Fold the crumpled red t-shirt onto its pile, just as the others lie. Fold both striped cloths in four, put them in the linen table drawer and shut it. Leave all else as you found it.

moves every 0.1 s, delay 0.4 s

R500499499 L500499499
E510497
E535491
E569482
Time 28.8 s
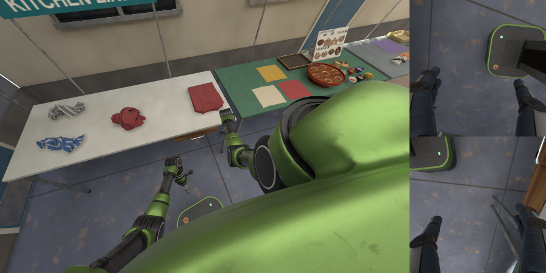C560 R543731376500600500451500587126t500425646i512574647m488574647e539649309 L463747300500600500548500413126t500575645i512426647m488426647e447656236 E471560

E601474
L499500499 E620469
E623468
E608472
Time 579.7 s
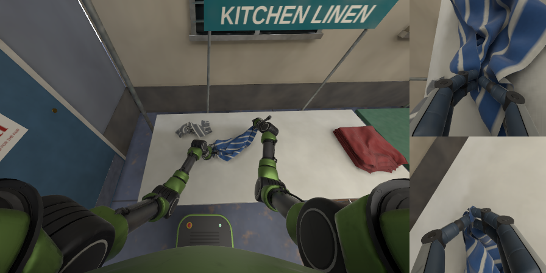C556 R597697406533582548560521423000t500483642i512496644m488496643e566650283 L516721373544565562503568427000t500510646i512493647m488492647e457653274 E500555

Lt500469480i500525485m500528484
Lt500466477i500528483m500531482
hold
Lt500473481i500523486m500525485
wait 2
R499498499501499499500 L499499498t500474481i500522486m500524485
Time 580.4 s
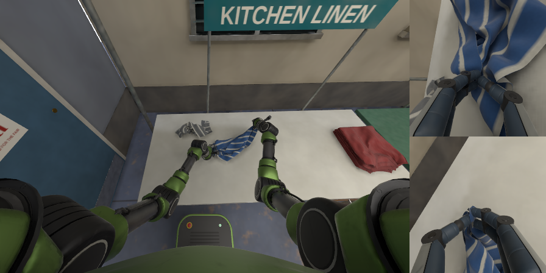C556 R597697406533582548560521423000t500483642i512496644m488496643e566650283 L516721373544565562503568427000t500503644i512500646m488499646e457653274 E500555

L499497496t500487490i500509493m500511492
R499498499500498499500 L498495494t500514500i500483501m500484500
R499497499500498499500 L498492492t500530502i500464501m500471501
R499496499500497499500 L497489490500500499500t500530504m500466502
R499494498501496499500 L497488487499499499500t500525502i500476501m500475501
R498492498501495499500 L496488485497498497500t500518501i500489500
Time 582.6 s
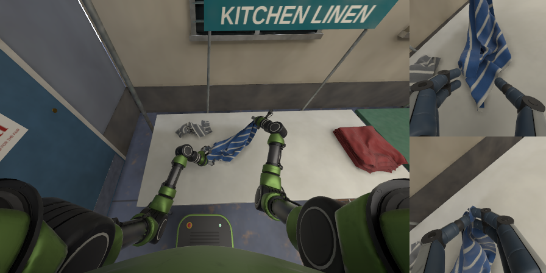C556 R591677403523569568584522450000t500483642i512496644m488496643e565653275 L510704353555562556550530418060t500539646i512462647m488463647e447659254 E500555

R488470492507488494500 L498483479496490486500
R486466490508486492500 L501483478501490487500
R484462489508485491500 L504482476505490488500
R483459488509484490500 L506481475508490490500
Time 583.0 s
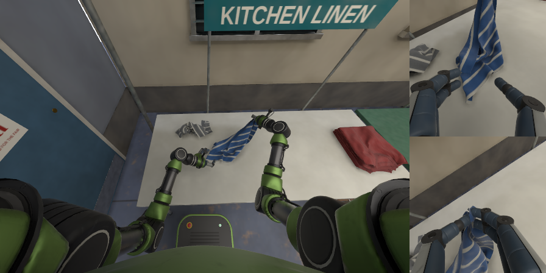C556 R589669401518564575590520461000t500483642i512496644m488496643e565654273 L508699348559559555563510423060t500539646i512462647m488463647e445659247 E500555

R481458488509484489500 L506481475509490491500
R481457488510484489500 L507481475510490491500
R481457488510483489500 L507481475511490491500
R481457488510483489500 L507481476511491491500
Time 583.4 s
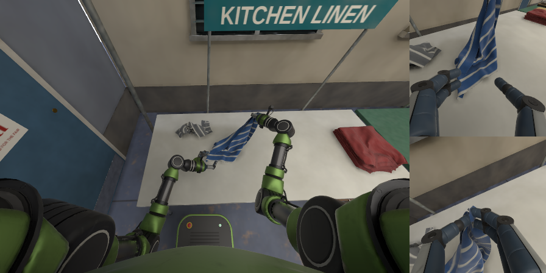C556 R584659399511557582596515477000t500483642i512496644m488496643e565654272 L509693341560551562572501430060t500539646i512462647m488463647e442659237 E500555

R482457489509483488500 L508481478510491491500
R482458490509484488500 L509483483509493492500
R484459491509484487500 L509486488508494493500
R485462492508484487500 L510488494508495495500
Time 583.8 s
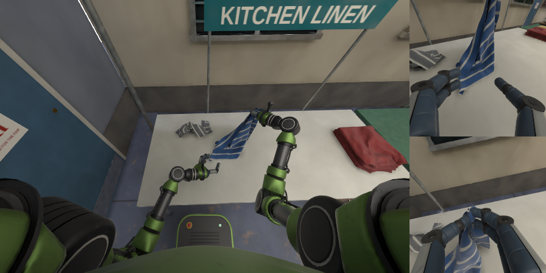C556 R578645396502547588600504495000t500483642i512496644m488496643e565655271 L511687334557538573579501439060t500539646i512462647m488463647e437658225 E500555

R487463493508484486500 L510490498507496496500
R488463494507485485500 L511491500506498496500
R488464494507485485500 L512492502505498496500
R489466494507486486500 L511492502505499497500
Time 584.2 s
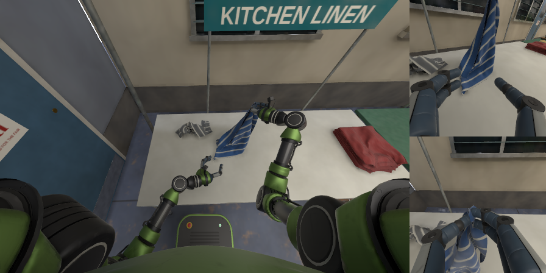C556 R573632393492538592599491512000t500483642i512496644m488496643e567653274 L514681330553526581584500445060t500539646i512462647m488462647e431655218 E500555

R490470495506488488500 L510493503504499497500
R492477496504491491500 L508494502503499498500
R494483497503493493500 L506495501
R496490498 L503497500502500499500
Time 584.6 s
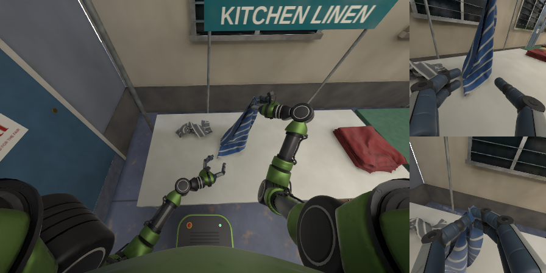C556 R569621391482533593593473527000t500483642i512496644m488496643e569651280 L518679330551518584585500448060t500539646i512462647m488463647e429655219 E500555

R498494498
L500499499501500500500
hold
hold
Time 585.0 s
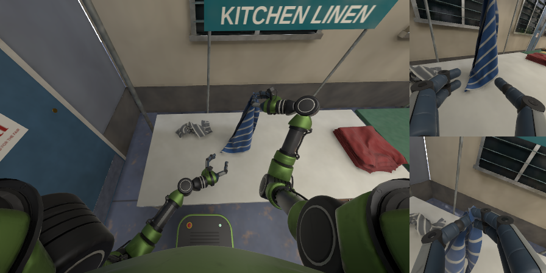C556 R566614390476530592586463534000t500483642i512496644m488496643e571648285 L520677331551515585586500449060t500539646i512462647m488463647e429656221 E500555

R499499499
hold
hold
hold
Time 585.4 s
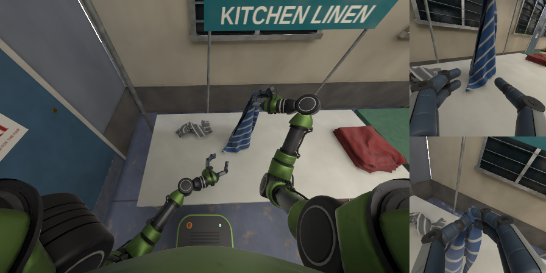C556 R566613390475530592585462535000t500483642i512496644m488496643e571648286 L520677331551514585586500449060t500539646i512462647m488462647e429656222 E500555

hold
hold
hold
hold
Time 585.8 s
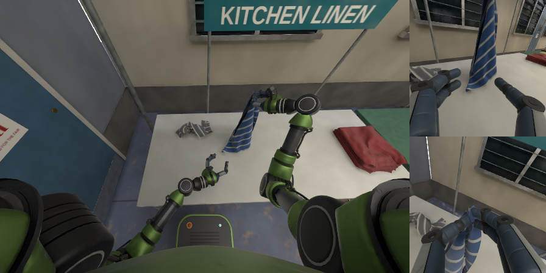C556 R566613390475530592585462535000t500483642i512496644m488496643e571648286 L520677331551514585586500449060t500539646i512462647m488463647e429656221 E500555

hold
hold
hold
hold
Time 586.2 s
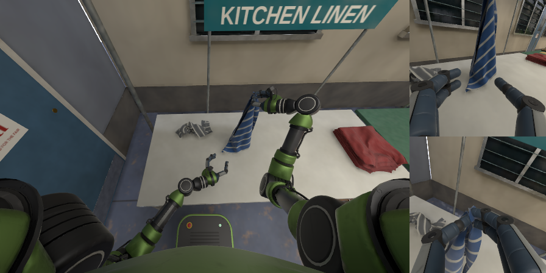C556 R566613390475530592585462535000t500483642i512496644m488496643e571648286 L520677331551514585586500449060t500539646i512462647m488462647e429656221 E500555

hold
hold
hold
hold
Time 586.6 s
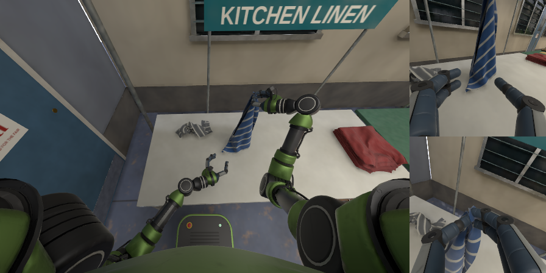C556 R566613390475530592585462535000t500483642i512496644m488496643e571648286 L520677331551514585586500449060t500539646i512462647m488463647e429656221 E500555

hold
hold
hold
hold
